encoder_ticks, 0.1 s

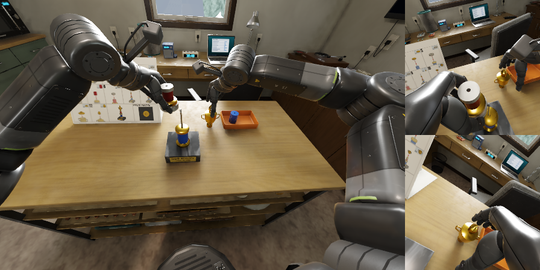R joints 120 50 -100 102 -108 71 -108, 586 -226 160, 3 13 -99, 97 -24 0, 92, tips 15 -7 124, 21 101 126, 4 100 126, -13 101 121, -27 99 105. L joints 93 17 -54 98 63 -87 70, 529 -58 235, -8 -45 -89, -98 18 0, 50, tips 15 -15 124, 21 -79 125, 4 -81 125, -12 -74 122, -27 -77 110. Torso joints 186. Base. Camera 156 -29 470, 65 -26 -71, -32 -95 5
3411,2619,905,3209,823,2861,817,92,15,-7,124,21,101,126,4,100,126,-13,101,121,-27,99,105,3101,2241,1433,3166,2761,1062,2848,50,15,-15,124,21,-79,125,4,-81,125,-12,-74,122,-27,-77,110,186,0,0,2048

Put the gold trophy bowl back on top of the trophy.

3397,2554,888,3076,817,2873,726,92,15,-7,124,21,101,126,4,100,126,-13,100,121,-28,101,104,3108,2200,1419,3153,2739,1060,2875,35,17,-36,120,20,-66,124,4,-74,124,-12,-75,122,-27,-77,110,186,0,0,2048
